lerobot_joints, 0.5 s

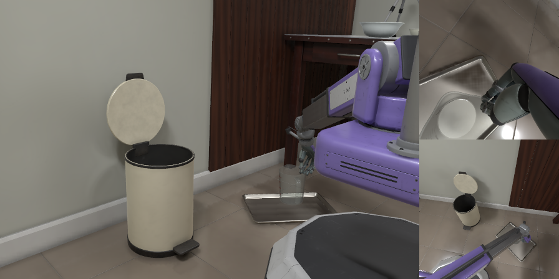R joints 42 66 272 -17 -59 68, 571 -498 184, 7 34 -94, -19 -92 -35, 0, tips 15 42 121, 21 53 121, 3 53 121, -12 50 120, -27 53 107. Torso joints 213. Camera -248 886 787, 68 -67 -29, -69 -72 3
{"j1.pos": 41.9, "j2.pos": 66.4, "j3.pos": 272.3, "j4.pos": -16.7, "j5.pos": -59.0, "j6.pos": 67.7, "grip.pos": 0, "thumb_x.pos": 14.7, "thumb_y.pos": 42.0, "thumb_z.pos": 121.5, "index_x.pos": 20.5, "index_y.pos": 53.4, "index_z.pos": 120.6, "middle_x.pos": 3.2, "middle_y.pos": 52.9, "middle_z.pos": 121.3, "ring_x.pos": -12.4, "ring_y.pos": 50.2, "ring_z.pos": 119.9, "little_x.pos": -27.4, "little_y.pos": 52.6, "little_z.pos": 106.7, "t1.pos": 212.9}

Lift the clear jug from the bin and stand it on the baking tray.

{"j1.pos": 42.4, "j2.pos": 65.6, "j3.pos": 279.8, "j4.pos": -17.5, "j5.pos": -58.0, "j6.pos": 68.6, "grip.pos": 0, "thumb_x.pos": 19.8, "thumb_y.pos": 76.6, "thumb_z.pos": 99.6, "index_x.pos": 19.7, "index_y.pos": 31.7, "index_z.pos": 110.8, "middle_x.pos": 4.9, "middle_y.pos": 45.3, "middle_z.pos": 117.5, "ring_x.pos": -12.4, "ring_y.pos": 50.2, "ring_z.pos": 119.9, "little_x.pos": -27.2, "little_y.pos": 53.4, "little_z.pos": 106.8, "t1.pos": 213.0}
